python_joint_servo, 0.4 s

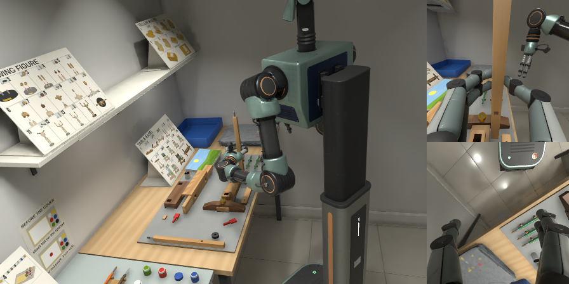R joints 5 0 107 0 -112 -90, 433 -238 162, 0 0 -100, 0 100 0, 126, tips 0 -75 146, 12 74 147, -12 74 147. L joints -22 7 103 103 -55 -11, 417 78 238, 56 -83 0, -83 -56 0, 14, tips 0 16 145, 12 -15 146, -12 -15 146. Torso joints 874. Base. Camera -767 1035 992, 75 -51 -42, -62 -77 -15
right.servo_j([0.088, 0.000, 1.866, -0.001, -1.955, -1.572])
right.gripper.move(0.126)
right.move_thumb(0.000, -0.075, 0.146)
right.move_index(0.012, 0.074, 0.147)
right.move_middle(-0.012, 0.074, 0.147)
left.servo_j([-0.386, 0.126, 1.803, 1.800, -0.959, -0.192])
left.gripper.move(0.014)
left.move_thumb(0.000, 0.016, 0.145)
left.move_index(0.012, -0.015, 0.146)
left.move_middle(-0.012, -0.015, 0.146)
torso.move(0.874)
base.move(0.000, 0.000, 0.000)

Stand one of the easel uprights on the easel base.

right.servo_j([0.086, 0.002, 1.868, 0.001, -1.955, -1.571])
left.servo_j([-0.288, 0.189, 1.701, 1.861, -0.941, -0.194])
left.gripper.move(0.000)
left.move_thumb(0.000, -0.001, 0.137)
left.move_index(0.012, -0.001, 0.140)
left.move_middle(-0.012, -0.001, 0.140)
